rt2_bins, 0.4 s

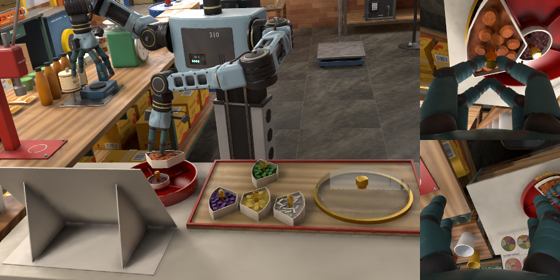R 351 -320 330, 0 0 -100, 0 100 0, 112, tips 19 -66 131, 19 66 131, -19 66 131, -19 -66 131. L 399 -73 102, 14 -23 -96, 87 50 0, 9, tips 19 14 129, 19 -11 131, -19 -4 131, -19 5 130. Base. Camera 1523 803 751, -78 -47 -42, -46 88 -12

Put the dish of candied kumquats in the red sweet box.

0 128 128 128 128 128 128 0 128 128 128 128 128 128 128 128 128 128 128 128 126 128 121 128 128 128 255 128 128 128 128 128 128 128 128 128 128 128 128 128 128 128
